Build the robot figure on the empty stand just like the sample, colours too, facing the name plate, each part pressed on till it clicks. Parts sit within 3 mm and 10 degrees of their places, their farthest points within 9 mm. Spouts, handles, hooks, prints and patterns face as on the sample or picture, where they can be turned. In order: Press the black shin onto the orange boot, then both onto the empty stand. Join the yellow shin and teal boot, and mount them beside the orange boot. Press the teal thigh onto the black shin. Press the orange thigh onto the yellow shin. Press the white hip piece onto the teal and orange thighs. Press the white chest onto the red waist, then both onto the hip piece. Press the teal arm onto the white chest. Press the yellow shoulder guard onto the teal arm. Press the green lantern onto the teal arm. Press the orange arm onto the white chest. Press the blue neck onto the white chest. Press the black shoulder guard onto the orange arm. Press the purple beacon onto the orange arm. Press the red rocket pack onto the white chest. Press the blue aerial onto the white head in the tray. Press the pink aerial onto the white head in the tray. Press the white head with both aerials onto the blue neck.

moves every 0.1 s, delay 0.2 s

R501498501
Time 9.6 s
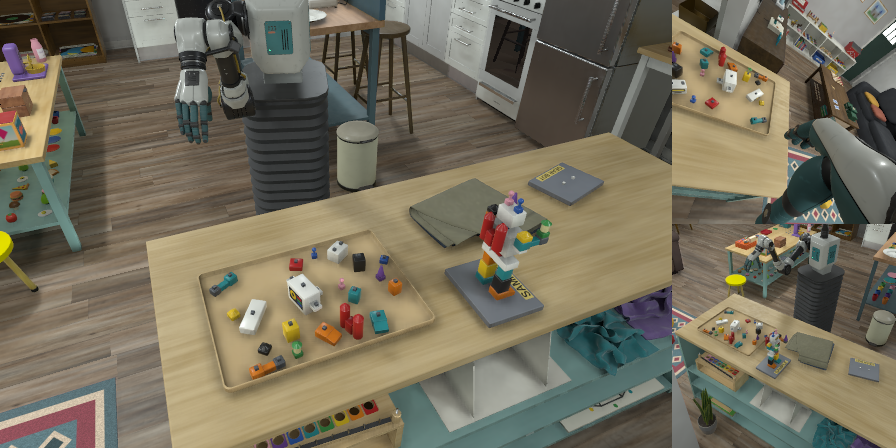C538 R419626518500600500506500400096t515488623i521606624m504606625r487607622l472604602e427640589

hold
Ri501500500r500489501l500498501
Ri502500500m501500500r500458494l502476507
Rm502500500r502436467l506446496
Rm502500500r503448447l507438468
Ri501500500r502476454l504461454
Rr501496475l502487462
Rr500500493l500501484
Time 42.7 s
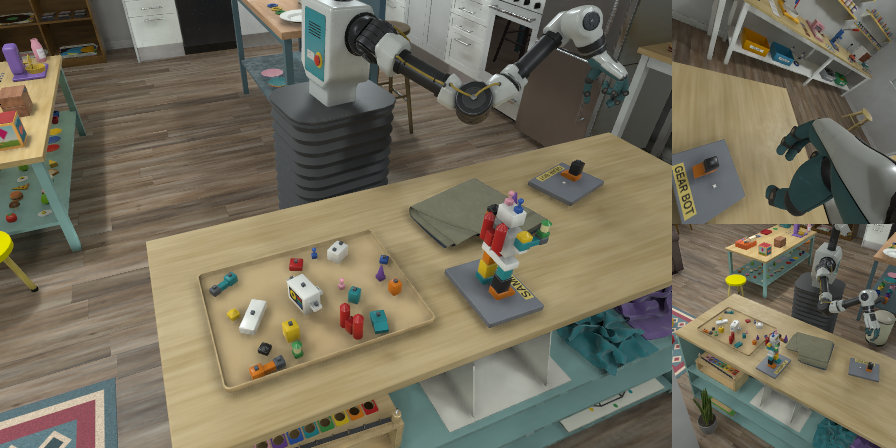C538 R671624539499600499594501466041t516519625i524574626m506575625r490540566l478539560e584624541

B459502436
B465502443
B473502454
B482501469
B492500486
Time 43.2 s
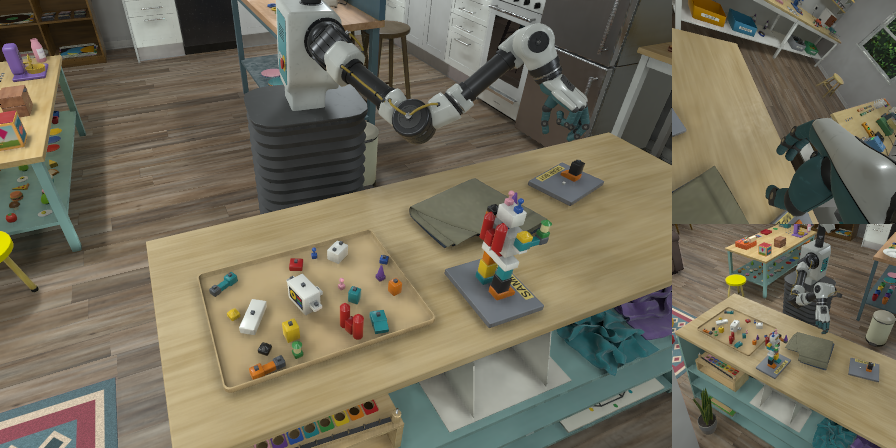C538 R624623494500600500584500445041t515519625i524574626m506575625r490540566l478539560e545625519

B494498489
B487495477
B476491460
B467489446
B461488438
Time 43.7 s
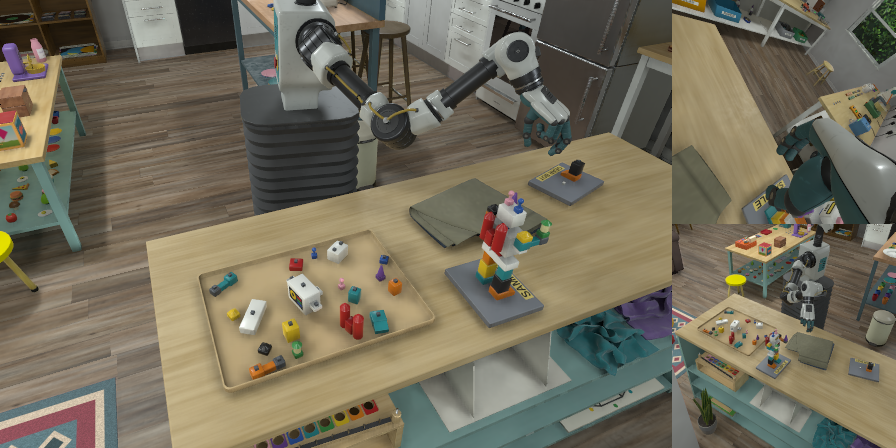C538 R611624481498600500579501439041t515519625i524575626m506575625r490540566l478539560e527625510

B460488435
B463488438
B467489445
B475492458
B485495473
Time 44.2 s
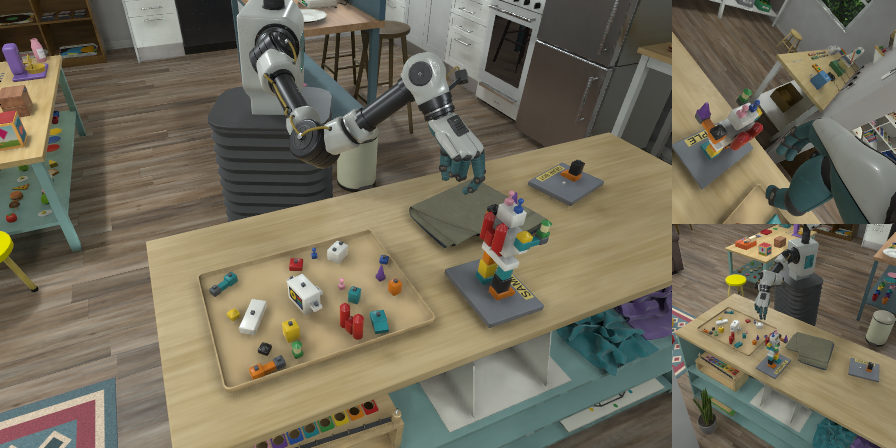C538 R552623445499600500563500423041t515519625i524574626m506575625r490540566l478539560e482625493

hold
hold
hold
hold
hold
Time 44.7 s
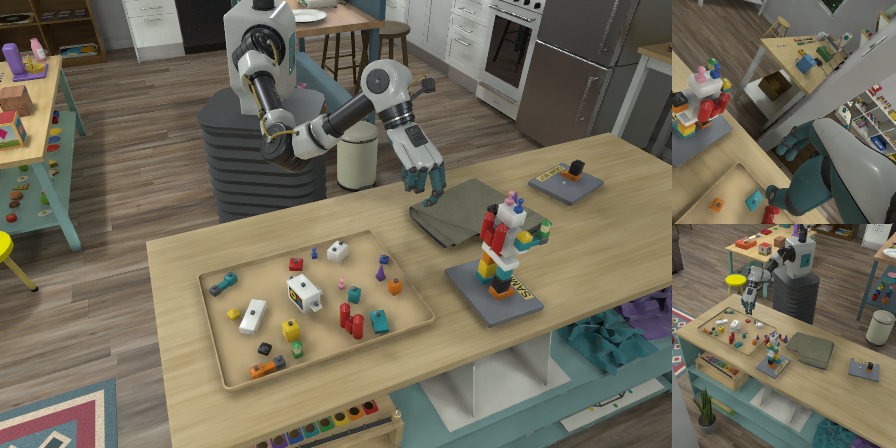C538 R542624440499600500560501420041t515519625i524575626m506575625r490540566l478539560e473625491

hold
hold
hold
hold
hold
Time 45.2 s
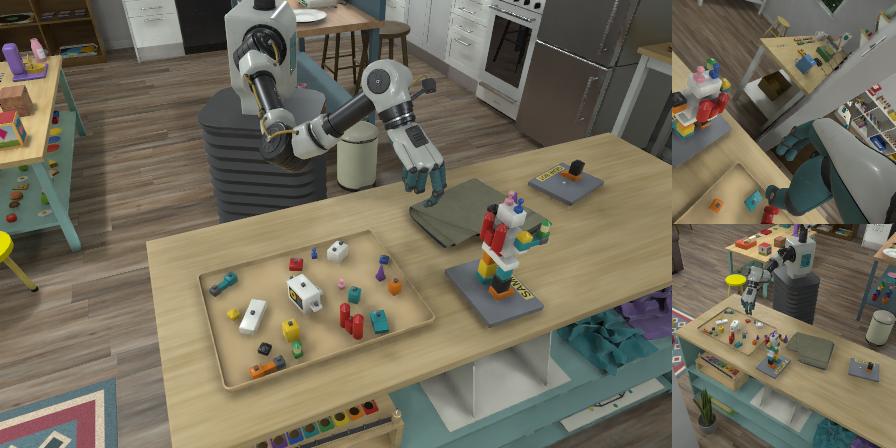C538 R541623439499600500560501420041t515519625i524574626m506575625r490540566l478539560e472625491

hold
R494508498503506501500t500499500i500501500m500501500
R489519494505512501500
R486525492507516502500
R485525492507516502500
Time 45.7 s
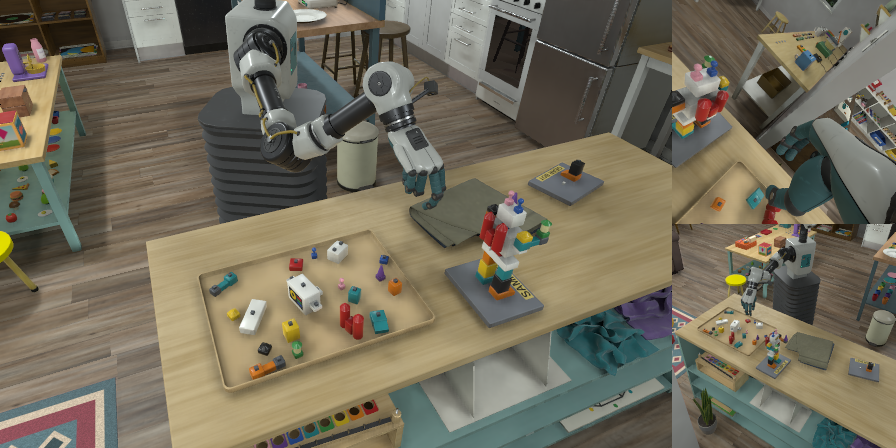C538 R540627438498600504553504415042t515518625i524575626m506576625r490540566l478539560e471625490

R484525492506517502500
R483525492505518502500
R481525492505518502500
R480525492505518502500
R479524491505519502500
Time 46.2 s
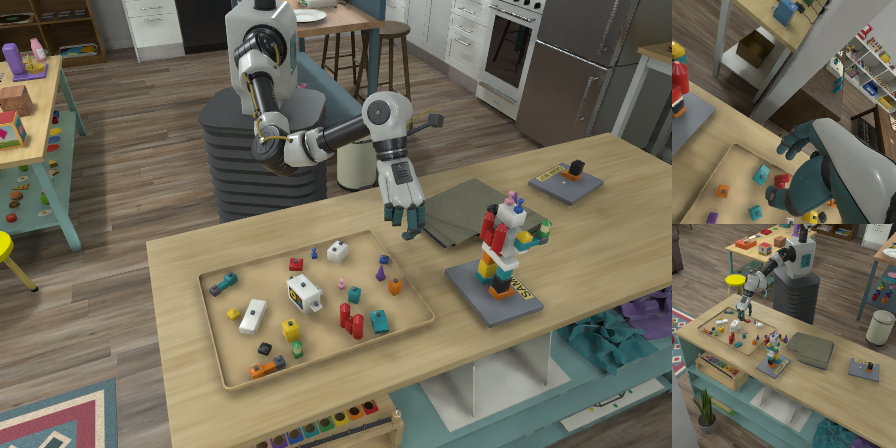C538 R532641434498599515525515405043t515518625i524575626m506576625r490540566l478539560e466627490

R479523492504519503500
R478523492503519503500
R477522492502519503500
R475521491501519503500
R475520491500519503500
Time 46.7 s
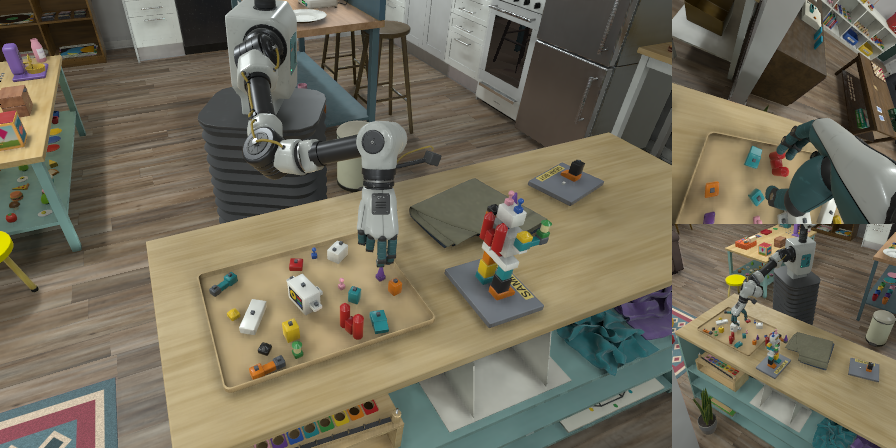C538 R522654429500597522492522403043t515518625i524575626m506576625r490540566l478539560e461628489

R474519492500519503500
R474518492500519503500
R472517492499519503500
R472516492498519504500
R471514492497519504500
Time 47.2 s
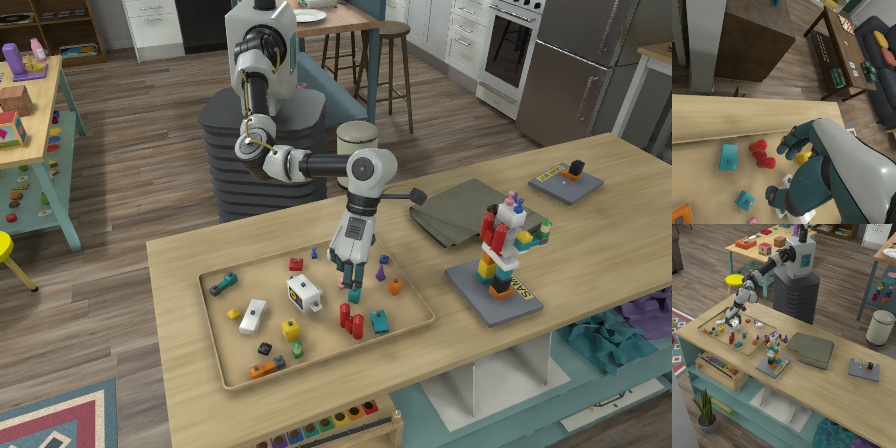C538 R509665424503597522460521411043t515518625i524575626m506576625r490540566l478539560e456628488

R471514493497519504500
R470512493496518504500
R469512494495518504500
R469511494494518504500
R467510493494518504500
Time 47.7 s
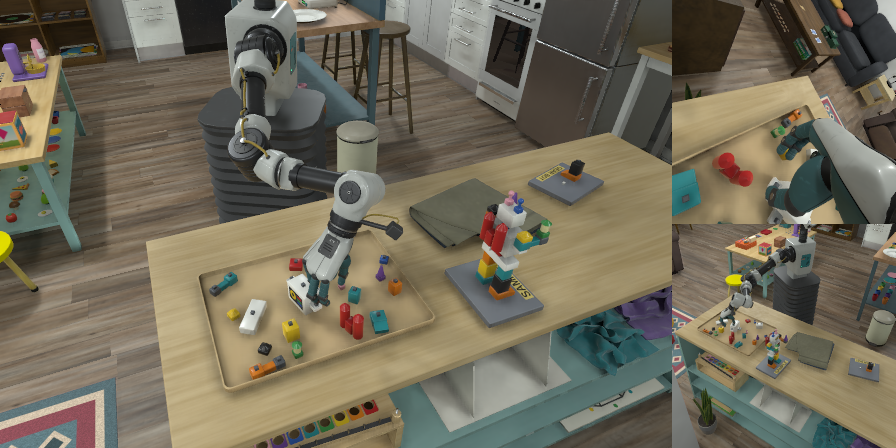C538 R493673419502599514430512430043t515518625i524575626m506576625r490540566l478539560e452628488

R467509493494518504500
R468508494493517504500
R471510496493515503500
R475511497494512502500
R484513499496507500500
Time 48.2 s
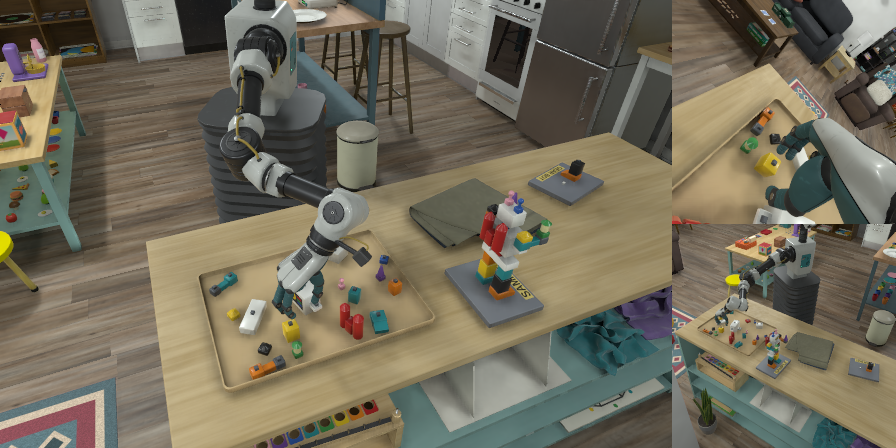C538 R479678415499600504413501451043t515518625i524575626m506576625r490540566l478539560e447627488

R492514501497502499500
R498508503
R499502503
hold
hold
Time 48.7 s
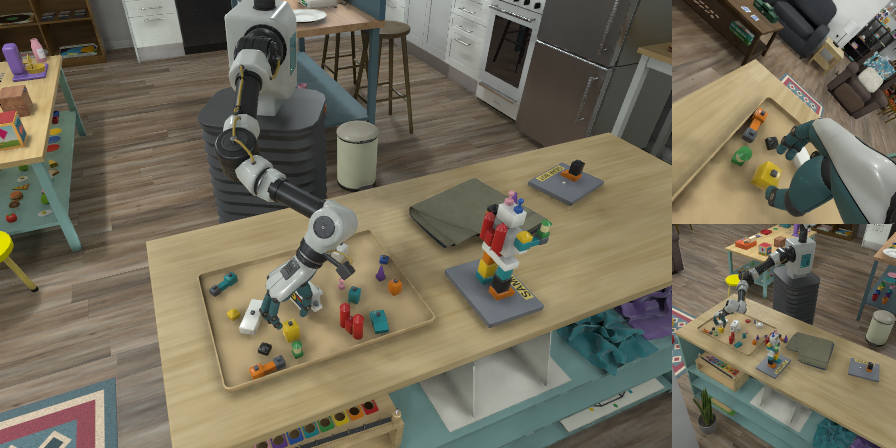C538 R475684414500600500410499456043t515518625i524575626m506576625r490540566l478539560e445628488

R499503503
R498508504500500499500
R498514504
R498515503
R499515503
R499510503
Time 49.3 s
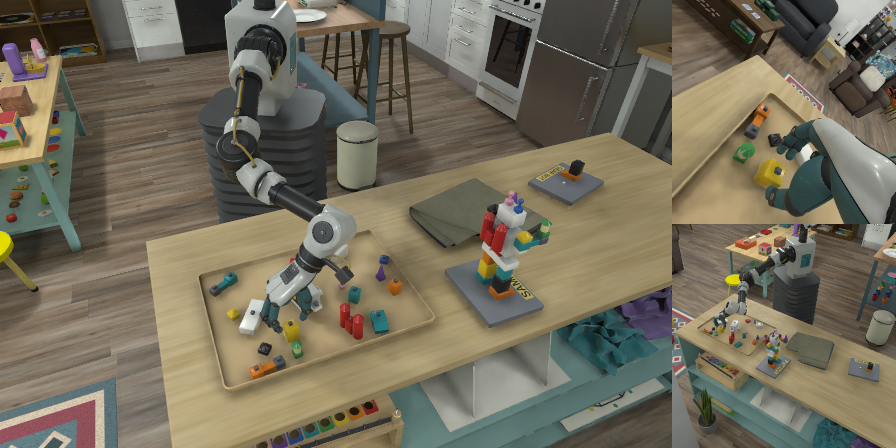C538 R475690414500600500410500456043t515518625i524575626m506576625r490540566l478539560e446631490

R499504502
R500500502
hold
hold
hold
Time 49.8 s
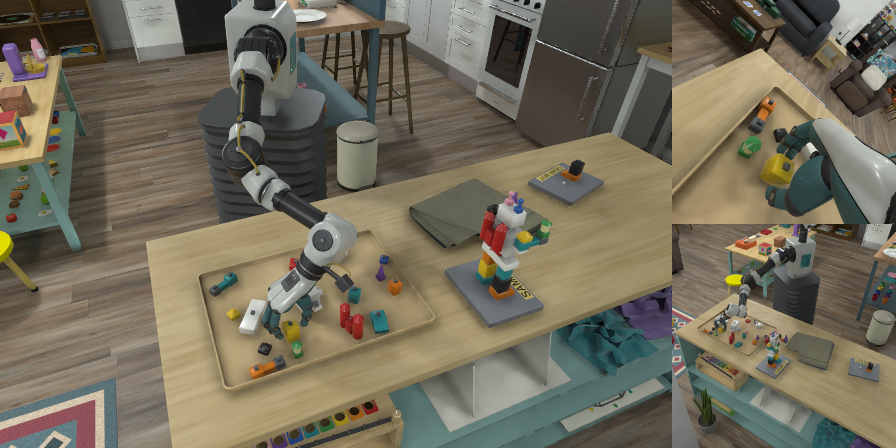C538 R475693415500600500410500456043t515518625i524575626m506576625r490540566l478539560e447635491

Rt500506500i500495500m500495500
hold
Ri500494500m500495500
Rt500505500i500494500m500495500
Ri500494500m500495500
Rt499504500i500494500m500495500
Rt500501500i500498500m500499500
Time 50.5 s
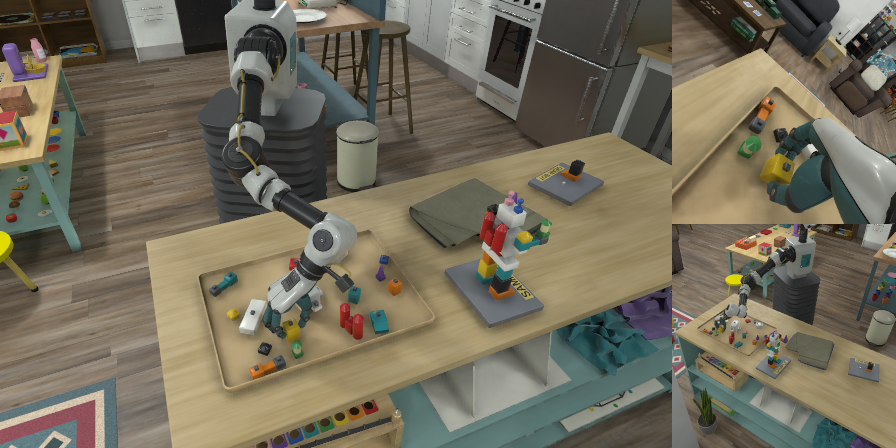C538 R475693415500600500410500456029t516525625i524568626m506569625r490540566l478539560e447635491

Rt501510498i499496499m500497499r500500499l501500499
Rt502519495i499492498m500493497r500500497l501500497
Rt502525492i498489496m500490495
Ri499488496m500490496r500500497
Ri498487496m499488496r500500497l501501497
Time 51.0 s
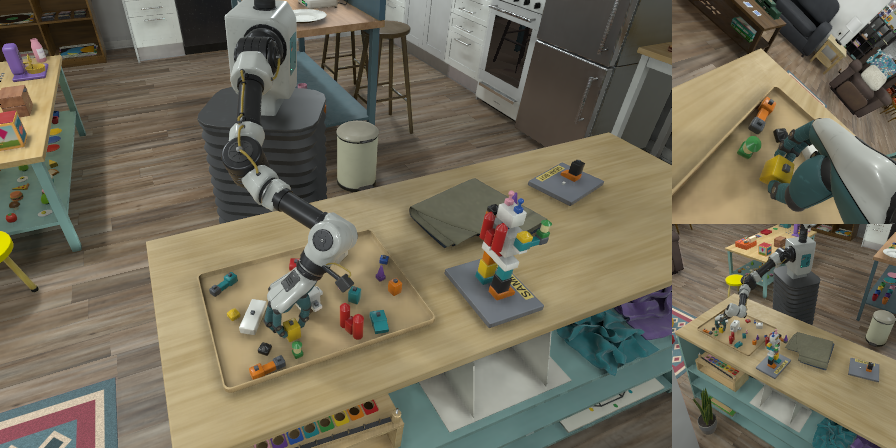C538 R475693415500600500410500456025t515526624i524566626m506567625r490540564l479539558e447635491

Rt502523493
Rr500500497
Rr500500497l500500498
hold
hold
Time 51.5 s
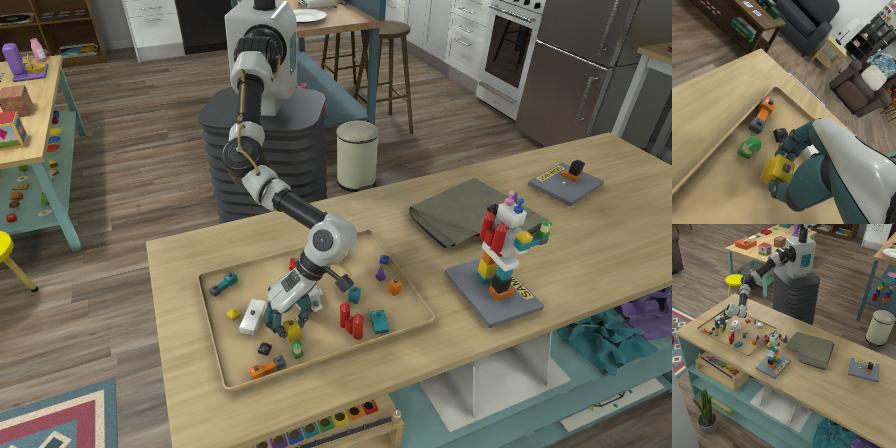C538 R475693415500600500410500456024t515527624i523566626m506567625r490540560l479540554e447635491

R499488502501500501500t503524492r499501498l500501498
R499476501501501503500
R500462500502502505500
R503456501503502506500
R511456502504496504500r500502499l500501499
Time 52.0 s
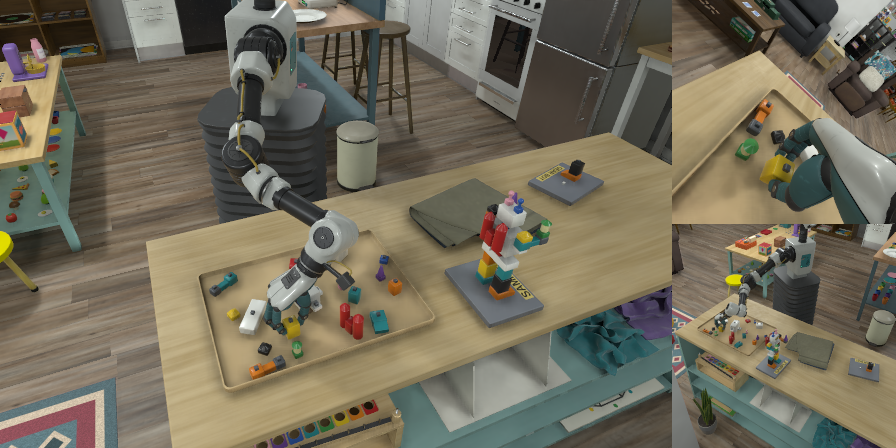C538 R475688414498600501410498457024t516527624i523566626m506567625r490541557l479541552e449632490

R520463503505489500500
R525473503505483498500
R527481503505481497500
R527488504504480497500
R527490504503480496500
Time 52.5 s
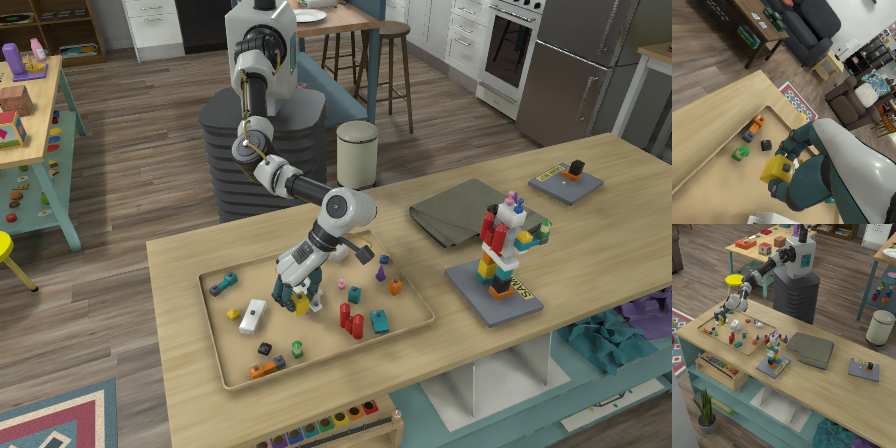C538 R484670414494600508418500443024t516527624i523566626m506567625r490543556l478542551e456629489

R525492504501480496500
R525492503501479497500
R525494504500479497500
R525495504500480497500t501523493
R524497505499480497500
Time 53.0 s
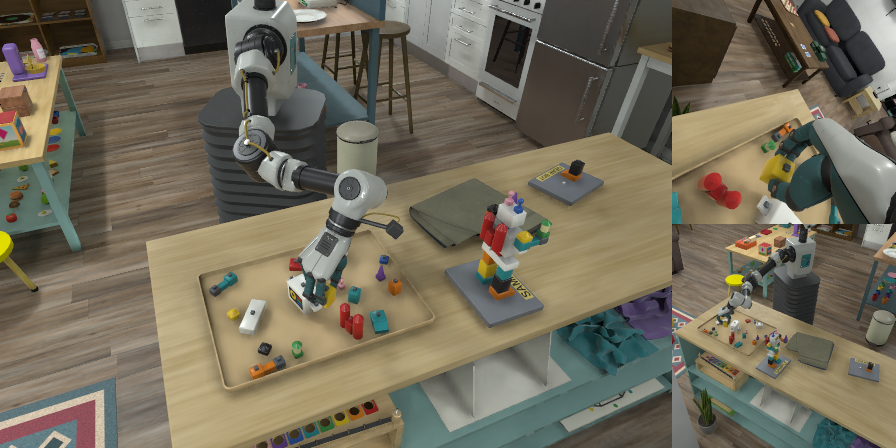C538 R497667415496599510443506418024t516527624i523566626m506567625r490543556l478542551e456629489

R524498505499480497500
R524499506498480497500
R524500506498480497500
R524501507498480497500
R524503508497480497500
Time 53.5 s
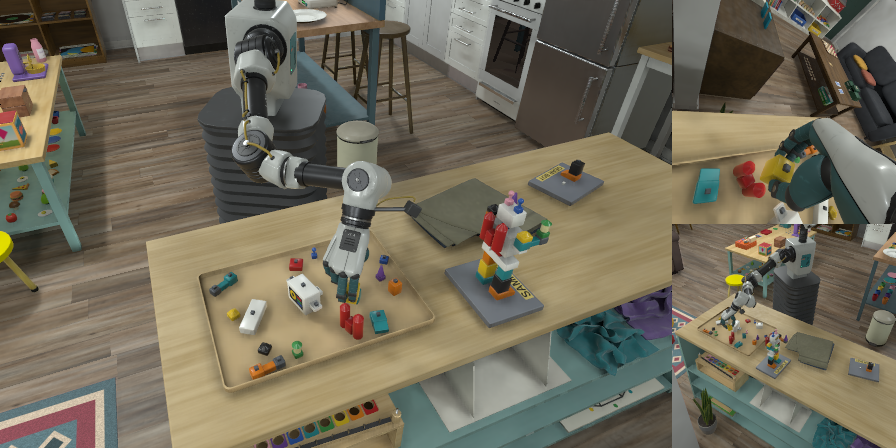C538 R510666417497600507475506403024t515527624i523566626m506567625r490543556l478542551e454630489

R524506510497480497500
R523511510497481497500
R517521509498485498500
R509531506498491499500
R503531503499496499500
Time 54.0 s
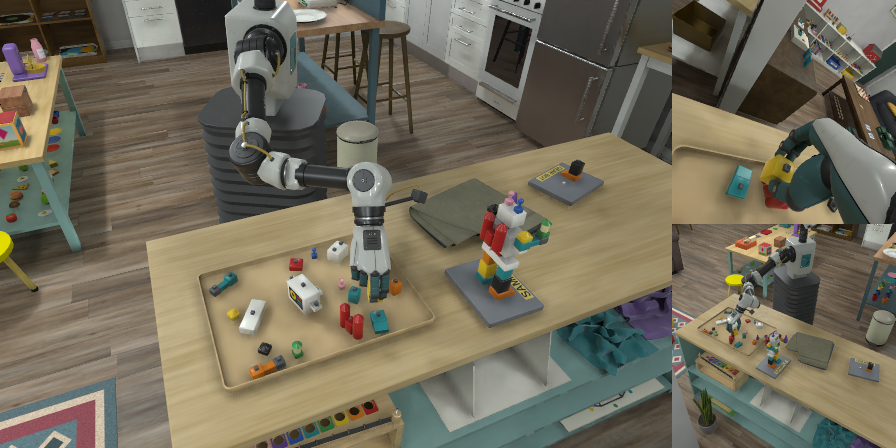C538 R523671420500600502509502400024t515527624i523566626m506567625r490543556l478542551e453633491

R501523502
R499511501
hold
hold
hold
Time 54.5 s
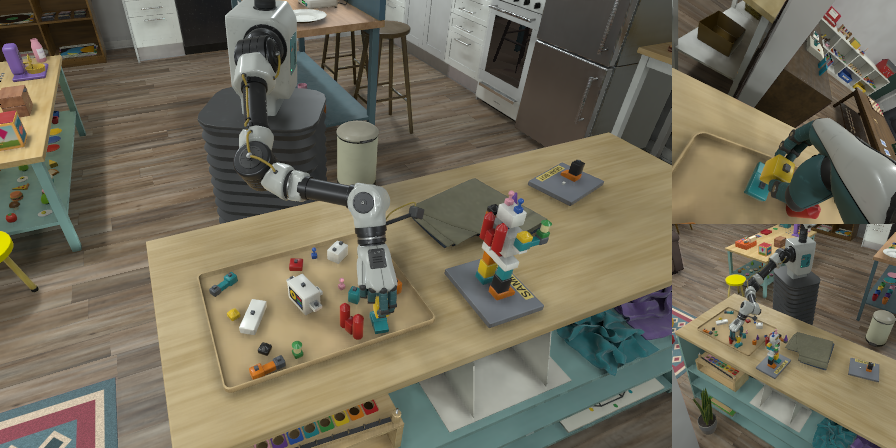C538 R524683421501600501515501401024t515527624i523566626m506567625r490543556l478542551e454639494

hold
hold
hold
R499498501
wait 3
R498499505t502528490i499485495m500486495
R497500509500500499500t502529489i498484495m500486494
R497502510i498484495
R497504508t503529489
R498505505
